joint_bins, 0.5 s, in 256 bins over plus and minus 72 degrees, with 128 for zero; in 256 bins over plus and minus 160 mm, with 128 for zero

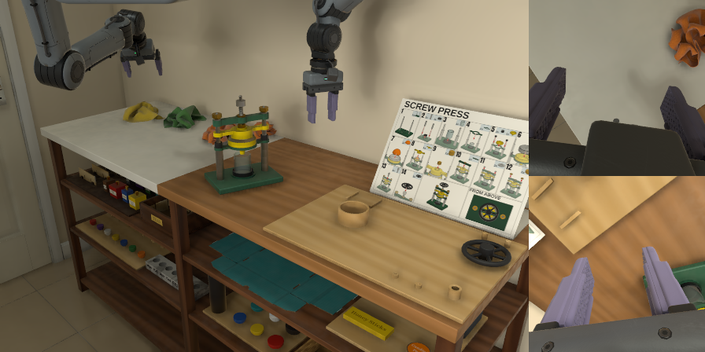R joints 80 61 -115 114 -60 -18 106, 356 -318 269, 0 0 -100, -55 84 0, 48. L joints 12 10 -2 94 3 -73 19, 608 324 320, 54 15 -83, 31 -95 3, 94. Torso joints 782. Base. Camera -896 -480 648, 89 23 -40, 24 -97 -2

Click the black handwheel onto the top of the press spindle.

119 156 124 123 145 129 94 130 128 128 128 128 128 128 128 255 128 128 128 128
